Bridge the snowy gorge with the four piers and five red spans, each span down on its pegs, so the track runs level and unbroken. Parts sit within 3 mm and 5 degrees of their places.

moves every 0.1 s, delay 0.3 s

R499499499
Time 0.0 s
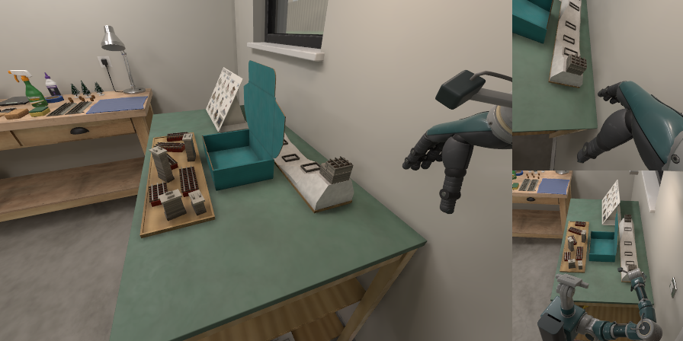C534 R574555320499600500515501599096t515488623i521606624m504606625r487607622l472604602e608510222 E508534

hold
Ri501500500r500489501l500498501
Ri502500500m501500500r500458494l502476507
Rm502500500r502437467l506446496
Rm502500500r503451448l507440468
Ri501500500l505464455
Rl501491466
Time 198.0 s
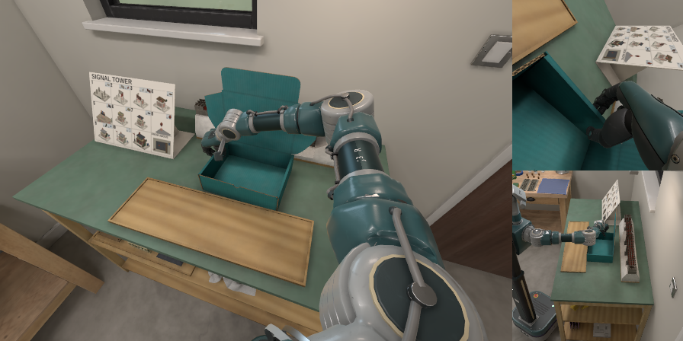C546 R462636401510594533405500530029t515525625i523568626m506569626r490541566l479539559e547558340 E458546

R499455492e508484498
R501454483
R503457472
R508466462
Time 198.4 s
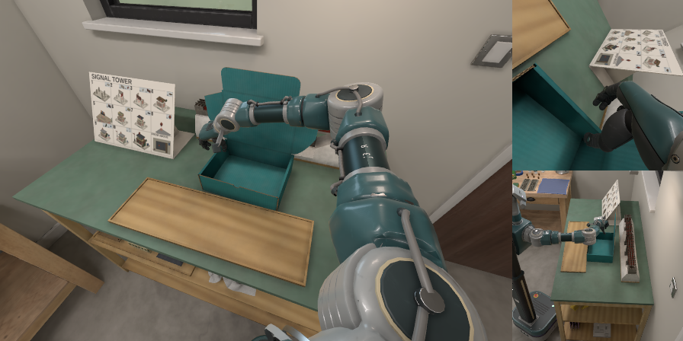C546 R462625400510594533405500530055t515512625i524582626m506582626r490541566l479539559e549554340 E458546

R512474456
R515480452
R516483451
R516485452
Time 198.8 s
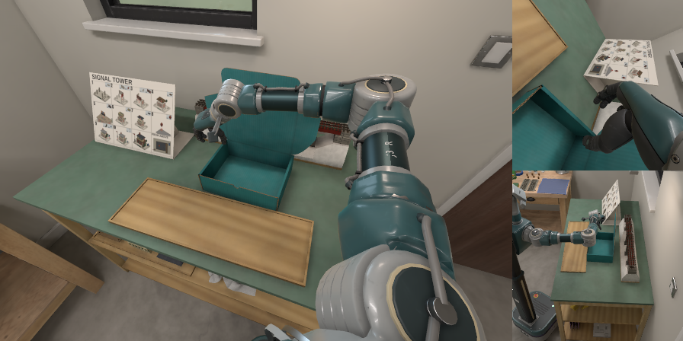C546 R464608387510594533405500530060t515509625i524584626m506584626r490541566l479539559e557549337 E458546

R515487454
R512490462
R509493472
R505497484
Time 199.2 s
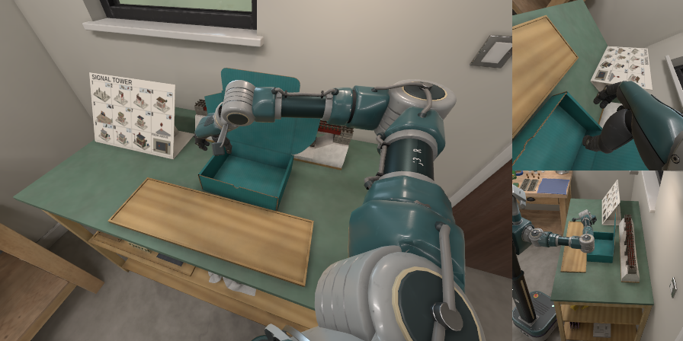C546 R471601367510594533405499530060t515509625i524584626m506585626r490541566l479539559e569550332 E458546

hold
hold
hold
hold
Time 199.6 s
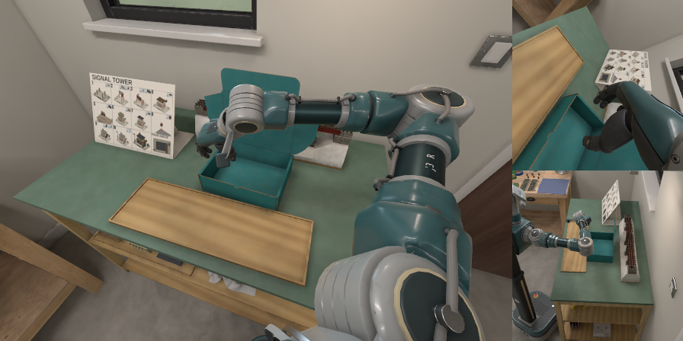C546 R474598358510594533405500530060t515509625i524584626m506585626r490541566l479539559e575551329 E458546

R500499498
hold
hold
hold
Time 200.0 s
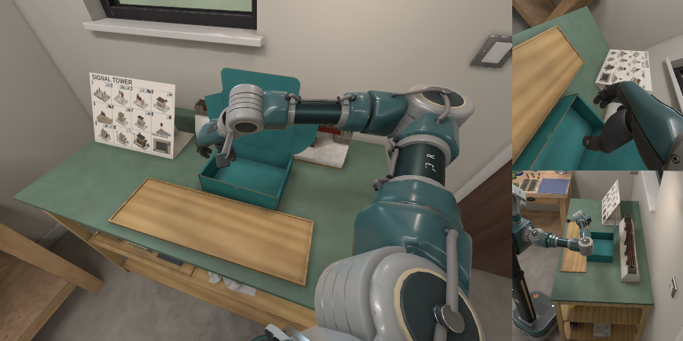C546 R474598358510594532405500530060t515509625i524584626m506585626r490541566l479539559e575550328 E458546

hold
hold
hold
hold
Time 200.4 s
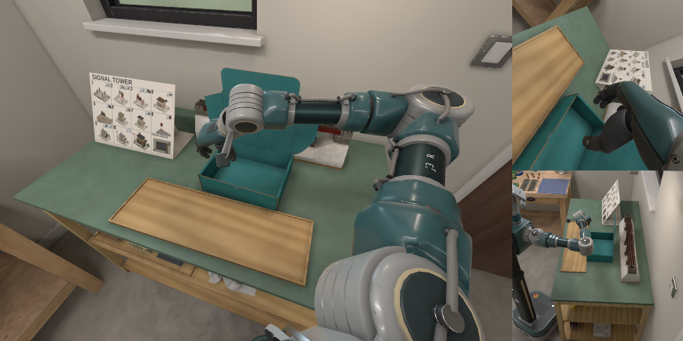C546 R474598358510594532405500530060t515509625i524584626m506585626r490541566l479539559e575550328 E458546

done
